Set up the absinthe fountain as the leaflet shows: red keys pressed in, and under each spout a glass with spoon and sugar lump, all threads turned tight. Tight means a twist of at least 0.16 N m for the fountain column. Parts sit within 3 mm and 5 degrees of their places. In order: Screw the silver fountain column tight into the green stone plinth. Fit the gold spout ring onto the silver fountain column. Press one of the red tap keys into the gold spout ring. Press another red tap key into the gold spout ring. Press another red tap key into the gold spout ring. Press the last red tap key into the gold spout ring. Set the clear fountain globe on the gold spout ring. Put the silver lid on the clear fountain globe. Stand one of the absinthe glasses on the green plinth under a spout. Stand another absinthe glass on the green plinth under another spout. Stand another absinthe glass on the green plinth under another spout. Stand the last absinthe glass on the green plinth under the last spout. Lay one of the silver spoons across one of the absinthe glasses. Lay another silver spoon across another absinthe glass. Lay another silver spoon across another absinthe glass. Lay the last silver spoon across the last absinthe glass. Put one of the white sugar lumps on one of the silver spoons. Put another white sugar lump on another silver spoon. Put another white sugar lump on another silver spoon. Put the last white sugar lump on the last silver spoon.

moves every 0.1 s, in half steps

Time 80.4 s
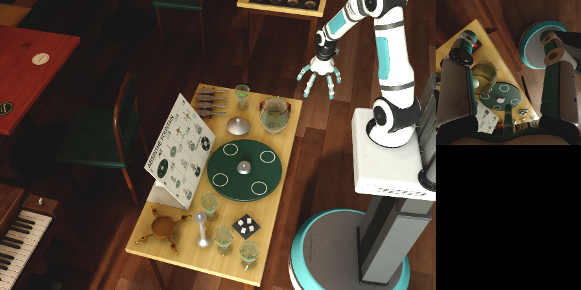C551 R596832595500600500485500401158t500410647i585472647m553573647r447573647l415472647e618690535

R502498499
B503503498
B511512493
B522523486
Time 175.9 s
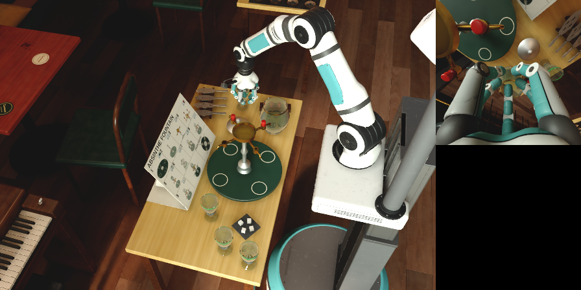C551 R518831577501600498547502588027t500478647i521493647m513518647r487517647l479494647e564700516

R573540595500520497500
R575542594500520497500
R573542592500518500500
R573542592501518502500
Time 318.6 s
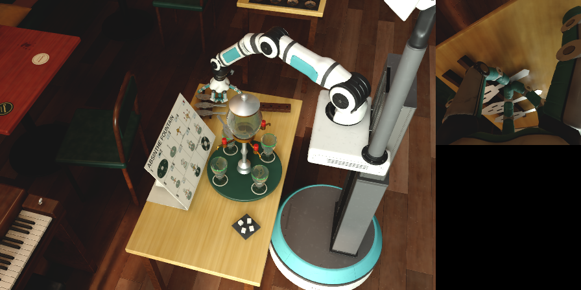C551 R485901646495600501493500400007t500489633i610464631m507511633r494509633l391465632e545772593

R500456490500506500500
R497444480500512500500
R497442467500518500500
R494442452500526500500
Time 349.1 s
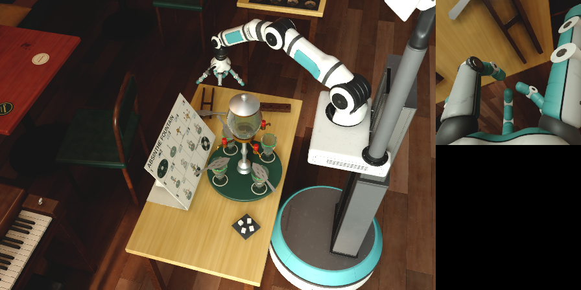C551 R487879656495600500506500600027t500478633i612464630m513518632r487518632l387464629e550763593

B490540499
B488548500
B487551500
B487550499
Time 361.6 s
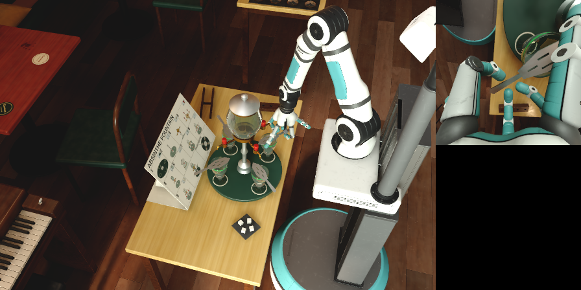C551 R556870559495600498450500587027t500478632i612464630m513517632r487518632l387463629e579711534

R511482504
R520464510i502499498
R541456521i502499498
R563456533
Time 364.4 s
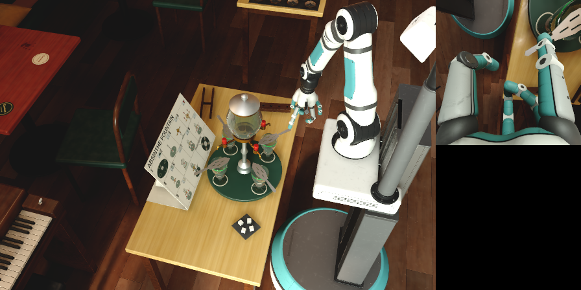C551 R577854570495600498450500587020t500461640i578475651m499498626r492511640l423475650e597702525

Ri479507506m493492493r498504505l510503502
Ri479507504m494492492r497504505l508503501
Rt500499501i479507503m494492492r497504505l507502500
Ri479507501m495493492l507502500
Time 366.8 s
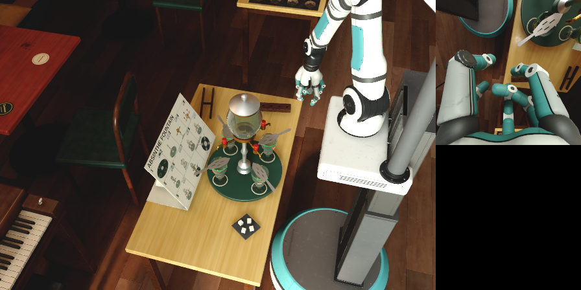C551 R577824569496600497450500587042t500451647i519494646m490486613r488516647l453485647e597672525

R480512457494502495500
R467520434490502493500
R460526418487500490500
R456530403487502487500
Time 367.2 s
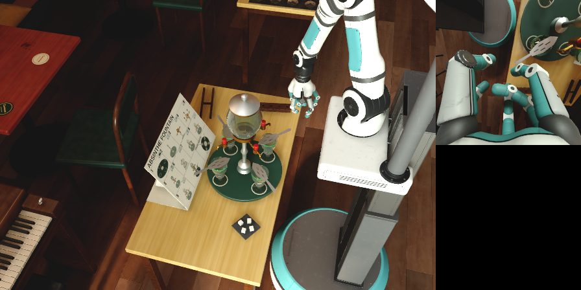C551 R571828556501600491451509587042t500451647i519494646m490486613r488516647l453485647e591673525

R453532395487502487500
R452532391487502487500
R455530388489504486500
R459528388492504486500
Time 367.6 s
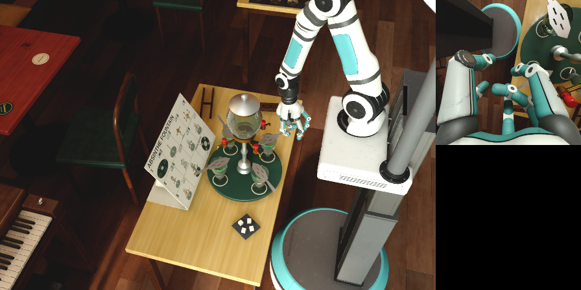C551 R559836529514597482456522587042t500451647i520494646m490486613r488516647l453485647e576677523

R463526385496504488500
R466526383497506490500
R469526383498508491500
R462530388501510492500
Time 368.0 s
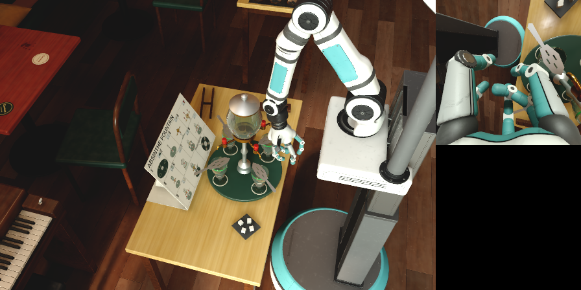C551 R552842504522596481462526589042t500451647i520494646m490485613r488516647l453485647e560682511

R453536395501512492500
R438544406500514493500
R425552419498516491500
R416560436496518491500
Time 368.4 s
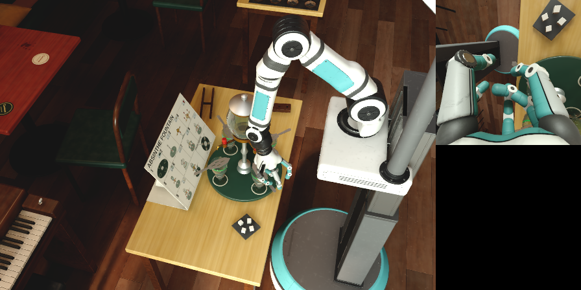C551 R538853484528594480474527592042t500451647i520494646m490485613r488516647l453485647e545693497

R408564452493518490500
R403568468491518489500
R401570480490520490500
R402574490488522491500
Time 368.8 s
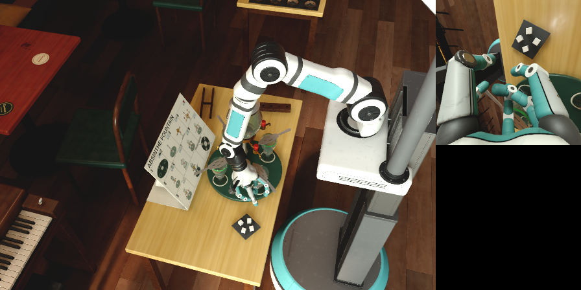C551 R516868476532590470490534593042t500451647i520494646m490485613r488516647l453485647e530713494

R405576497488522491500
R422576497488518494500
R442574494489516496500
R471560492493510498500
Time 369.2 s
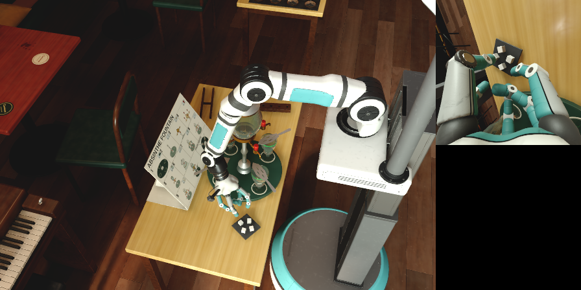C551 R501885474534585460504542591041t500451647i520494646m490485613r488516647l453485647e522736498

R493542490496506501500
R502522493
hold
R501498502
hold
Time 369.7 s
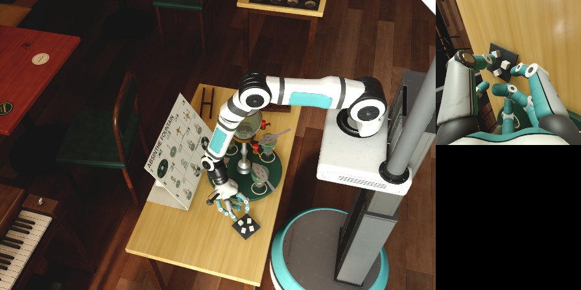C551 R501889473532585458505543590042t500451647i520494646m490485613r488516647l453485647e521742498

hold
hold
hold
R504496502
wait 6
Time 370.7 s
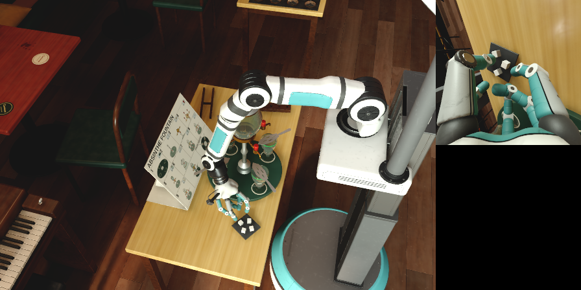C551 R501889473532585458505543590042t500451647i520494646m490485613r488516647l453485647e521742498

R512504486
R521512471
R524520466
R521524469
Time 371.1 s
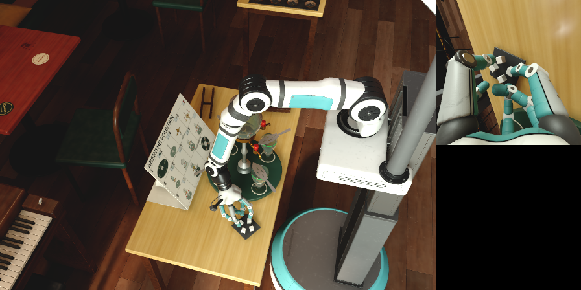C551 R505893467533585458505543590042t500451647i520494646m490485613r488516647l453485647e520743494

R517526479
R508524491
R503514498
R503504500
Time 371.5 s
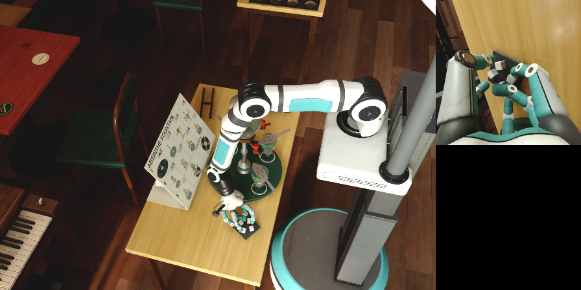C551 R506897465532585458505543590042t500451647i520494646m490485613r488516647l453485647e520748492

hold
hold
Ri494502500r503495500
hold
hold
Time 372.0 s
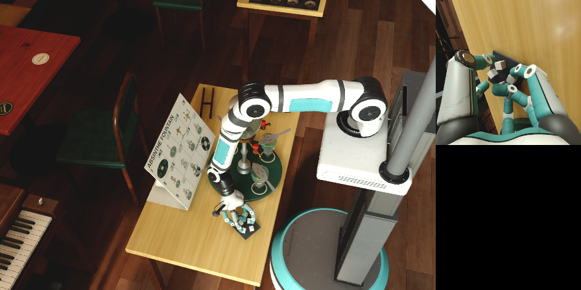C551 R506897465532585458505543590039t500451647i516495647m490485613r490514647l453485647e520748492

hold
Ri497501500r502498499
Ri496501499r504497498
Ri494501498r505497498
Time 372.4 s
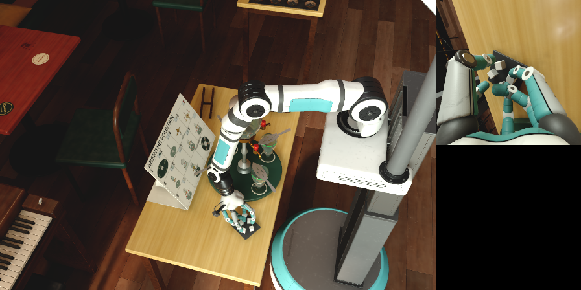C551 R506897465532585458505543590038t500451647i514495648m490485613r491512647l453485647e520748492

Ri494502497r506496497
Ri494503497
Ri494504496r506495496
hold
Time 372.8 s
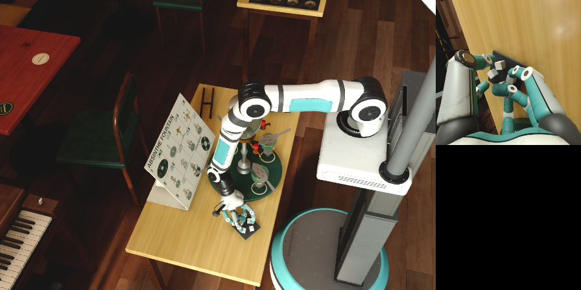C551 R506897465532585458505543590038t500451647i514494647m490485613r492512647l453485647e520748492

hold
R506476501
R512454499500502500500
R519444495500508500500
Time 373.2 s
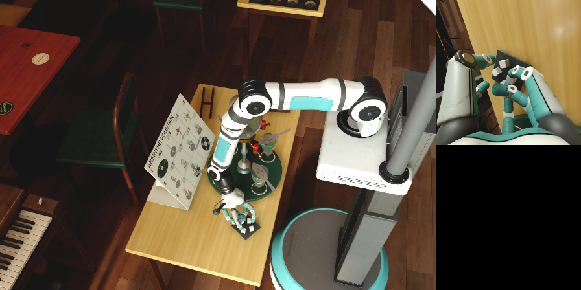C551 R507893465532585458506543590038t500451647i514494647m490485613r492512647l453485647e520743492

R531442494500512500500
R544438492500514500500
R554436489500518500500
R568434491500524500500
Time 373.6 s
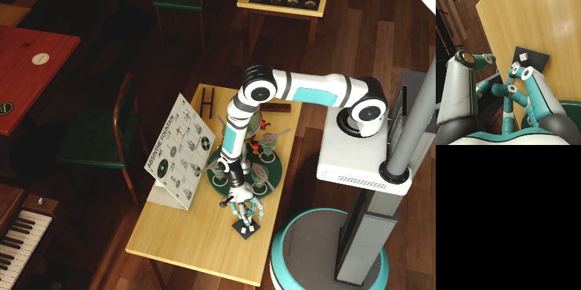C551 R516879462527585455516542589038t500451647i514494647m490485613r492512647l453485647e524727492

R582432498500528500500
R594432514499532498500
R600436532499536498500
R598446556500536500500
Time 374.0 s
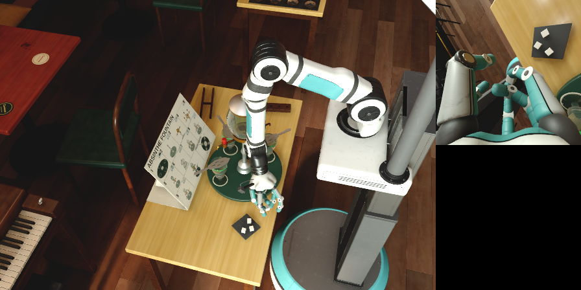C551 R535865465515585450537543583038t500451647i514494647m490485613r492512647l453485647e532710497

R591456574500536500500
R574468584499534498500
R557480587499530498500
R545488589500528500500
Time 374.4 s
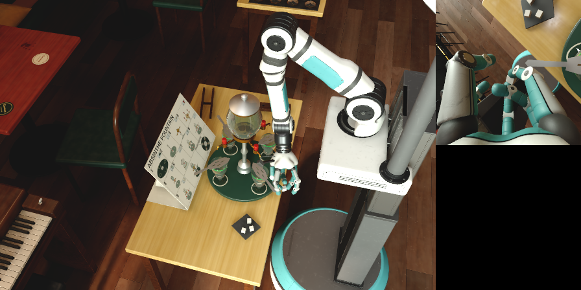C551 R551858483501585447557543570038t500451647i514494647m490485613r492512647l453485647e541703520

R539490591500528500500
R533492593500528500500
R530494595502532499500
R527496598502536499500
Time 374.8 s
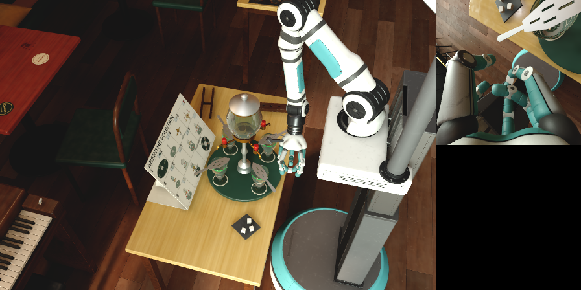C551 R558856503489585448572543555038t500451647i514494647m490485613r492512647l453485647e557702543

R525496605502540499500
R522496614502546499500
R518494622500550500500
R514494623500552500500
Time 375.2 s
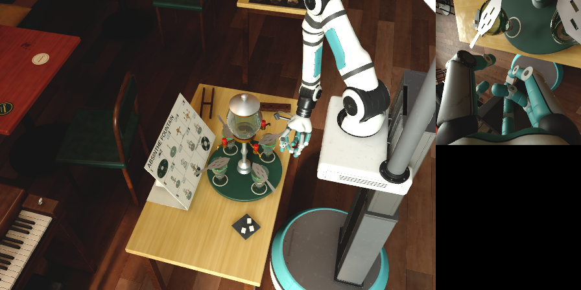C551 R562855528471585455586543527038t500451647i514494647m490485613r492512647l453485647e579700558

R505494619502552499500
R493496609502550499500
R474502585500542500500
R454510548500532500500
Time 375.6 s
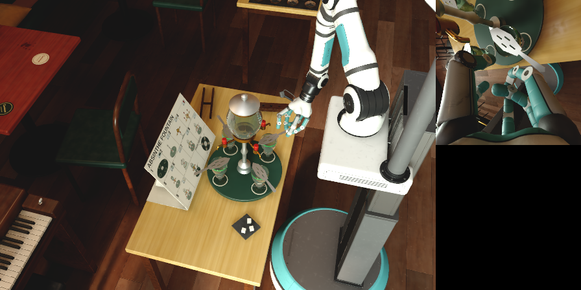C551 R560854552457585468590543494038t500451647i514494647m490485613r492512647l453485647e590700562

R434516513502524499500
R422522487502514499500
R425526471501508502500
R444522473501504502500
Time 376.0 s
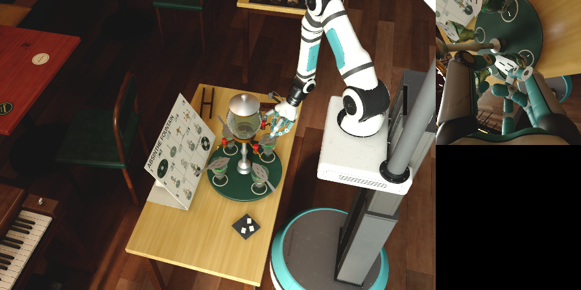C551 R546859553455585473589542483038t500451647i514494647m490485613r492512647l453485647e577705560

R467512480
R487504490
hold
hold
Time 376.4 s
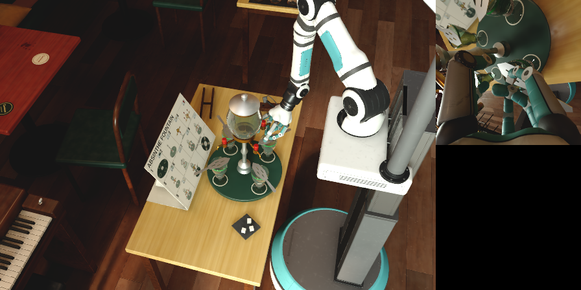C551 R540861550454585474589543482038t500451647i514494647m490485613r492512647l453485647e572707559

hold
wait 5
R502498496
hold
hold
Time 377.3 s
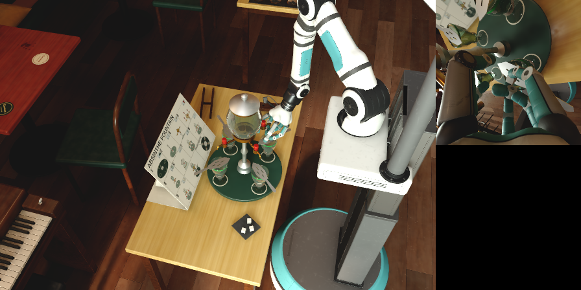C551 R540861549454585474589543482038t500451647i514494647m490485613r492512647l453485647e572707559

hold
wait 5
R502502499500504500500
R504506499500508500500
R504510499500508500500
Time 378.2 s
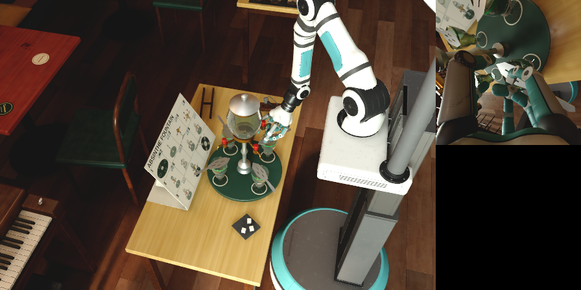C551 R540862549453585475588543479038t500451647i514494647m490485613r492512647l453485647e572707560

R502512499
R500508500
hold
hold
Ri505498500r495506500
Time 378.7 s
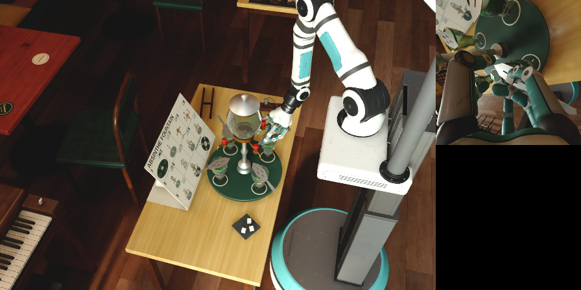C551 R540864549453585476588543478038t500451647i513494647m490485613r492511647l453485647e572709561

Ri508497500r495507500
Ri508497500r495507500
Ri506499500r496506500
Ri501501500r499501500
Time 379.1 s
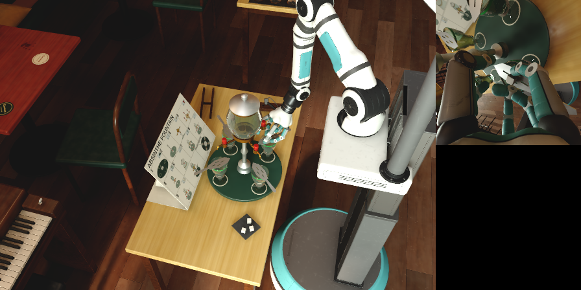C551 R540864549453585476588543478043t500451647i521492647m490485613r487518646l453485647e572709561

Ri499502500r501499500
hold
hold
Rr501499500
Ri499500500
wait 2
R514486505
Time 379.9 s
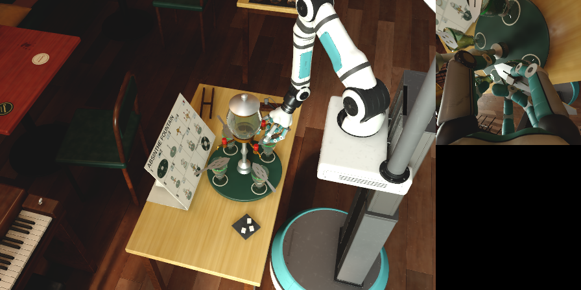C551 R540864549453585476588543478042t500451647i519494647m490485613r488517646l453485647e572709561

R528472511500498500500
R552470516501492502500
R572474515501486502500
R579480505502476499500
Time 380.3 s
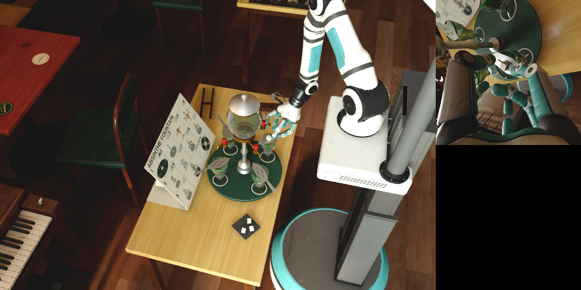C551 R550858552453585474588543483042t500451647i519494647m490485613r488517646l453485647e583704562

R576486485503464498500
R558492453503454498500
R539496425502448496500
R517496407502444493500
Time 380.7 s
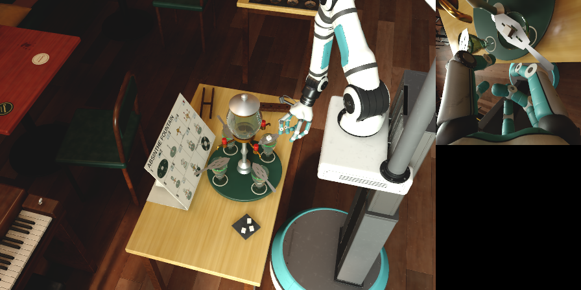C551 R564856543465586463590542513042t500451647i519494647m490485613r488517646l453485647e587701561

R502496398504444492500
R491498393504444492500
R487496394505444494500
R482494403505450494500
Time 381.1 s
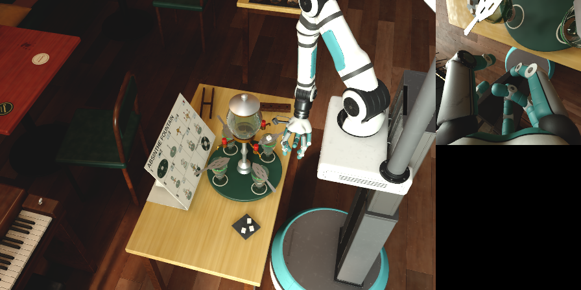C551 R563856520488589456578536551042t500451647i519494647m490485613r488517646l453485647e569698550

R478494411506454495500
R473496415506456498500
R467496417504458499500
R464496420506460501500
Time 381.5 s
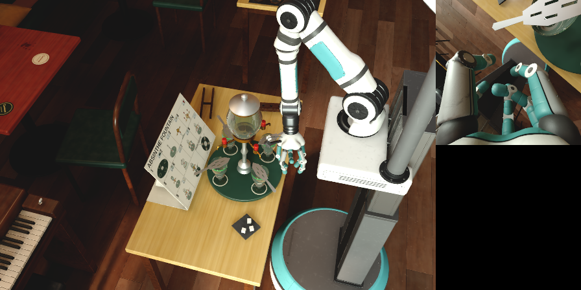C551 R558855504504591459560531574042t500451647i519494647m490485613r488517646l453485647e551696529

R456496420505458504500
R448498419504458505500
R436504420500456507500
R425514421496452505500
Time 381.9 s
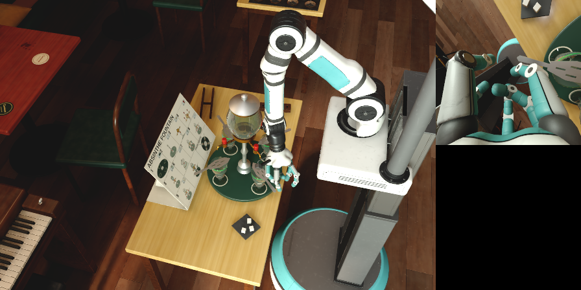C551 R546856484515593466528529592042t500451647i519494647m490485613r488517646l454485647e543696504

R414526430494452502500
R403538443491452502500
R400548455489452499500
R402554461490452493500
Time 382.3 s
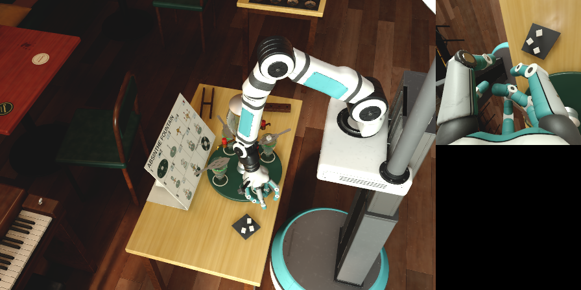C551 R525864470528591469492534594042t500451647i519494647m490485613r488517646l453485647e533708491

R406558466491454492500
R411558470494456492500
R417558473494460492500
R431564475495464494500
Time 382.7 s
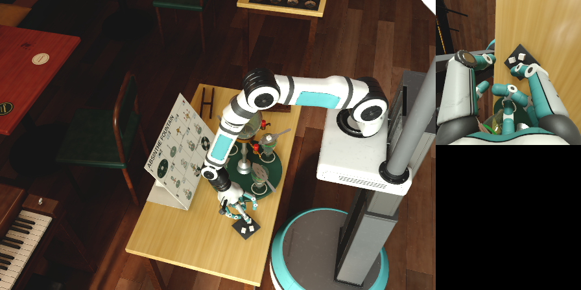C551 R508875463543587476467540586042t500451647i519494647m490485613r488517646l453485647e523731483

R451566479498470494500
R479554483499480498500
R499538488498492501500
R504518495
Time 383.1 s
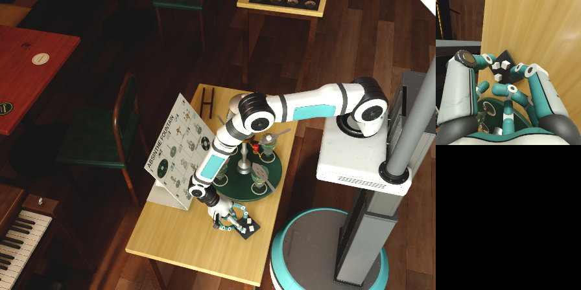C551 R500888459551585484453543577042t500451647i519494647m490485613r488517646l454485647e521749479

R503504500500500500500
hold
hold
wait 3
R502496503
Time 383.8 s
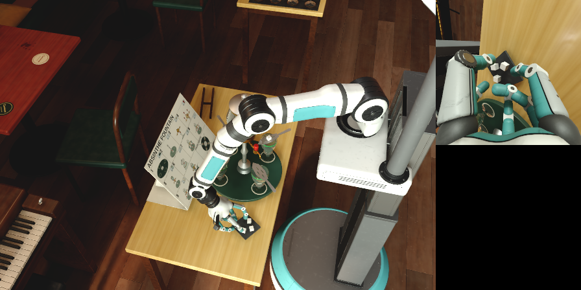C551 R500890459551585484453543577042t500451647i519494647m490485613r488517646l454485647e521750478

hold
hold
R501498502
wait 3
R519504495
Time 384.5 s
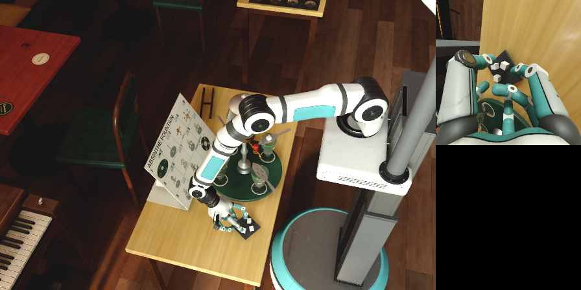C551 R500890459551585484453543577042t500451647i519494647m490485613r488517646l454485647e521750479

R537510489
R543516487500500503500
R537522489
R528526494
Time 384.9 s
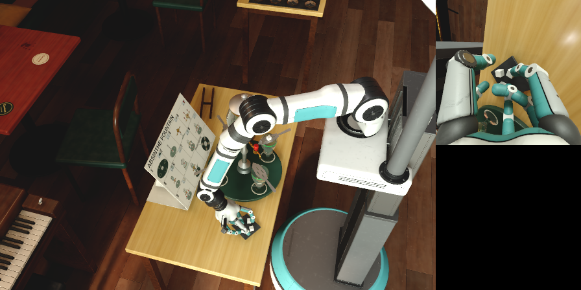C551 R507894457550585484453542577042t500451647i519494647m490485613r488517646l454485647e522749476

R516524498
R506514501
R503504500
R503498500
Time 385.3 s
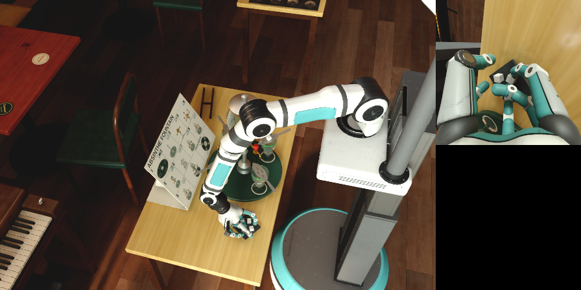C551 R509898456550585484453542577042t500451647i519494647m490485613r488517646l454485647e522752476

hold
Ri494502500r504495500
hold
Ri495502500
hold
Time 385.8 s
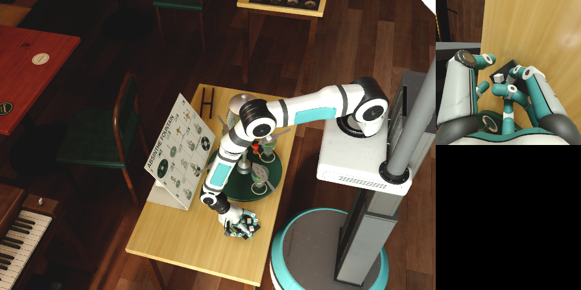C551 R509897456550585484453542577039t500451647i515495647m490485613r491513647l454485647e522752476

Ri498501499r502497500
Ri496502499r502496499
Ri495502498r503495499
Ri494503497r504494498
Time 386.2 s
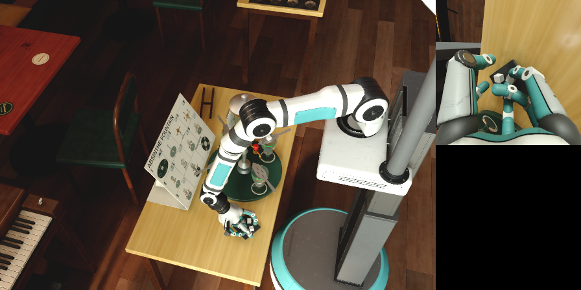C551 R509897456550585484453542577038t500451647i514495647m490485613r491512648l454485647e522752476

Rr505495497
Ri494504496r506495495
hold
hold
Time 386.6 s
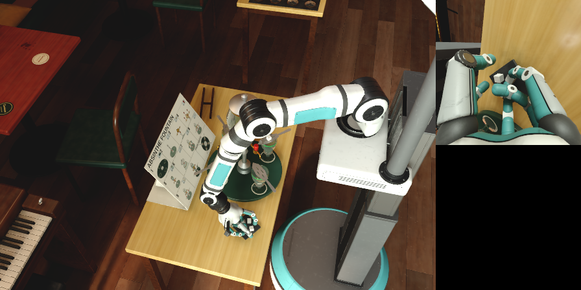C551 R509897456550585484453542577037t500451647i514495647m490485613r491511647l454485647e522752476

R502476503500498500500
R504456505500494500500
R507446510500484500500
R512446516500474500500
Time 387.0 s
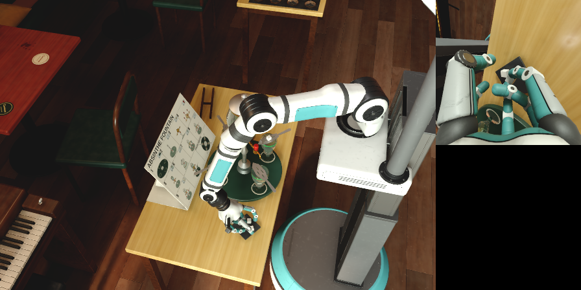C551 R510890457551585487448542574038t500451647i514495647m490485613r491511647l454485647e522745475

R514452522500464500500
R517462525499456498500
R519464528499450498500
R520462533502448499500
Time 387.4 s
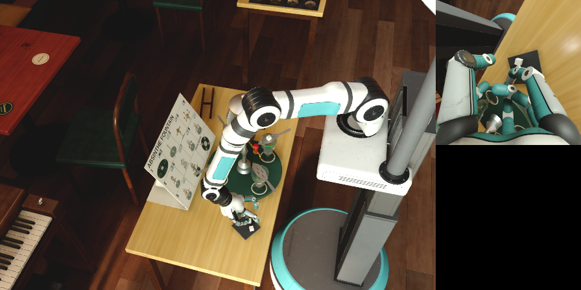C551 R513882462553585500430543557038t500451647i514495647m490485613r491511647l454485647e524736473

R522464536503444500500
R524464535500442500500
R524464535500442500500
R522464536500442500500
